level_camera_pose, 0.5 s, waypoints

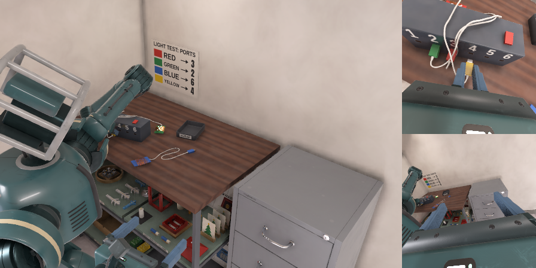R -77 538 531, 49 7 87, 87 2 -50, 110. L -377 788 1402, 27 71 65, 92 0 -39, 17. Base. Camera 842, 1 49 87, 100 -3 0
R481634383549507587587502450110 L406697600527571565592500461017 B500500500

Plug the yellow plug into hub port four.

L406698601527571565592500461000
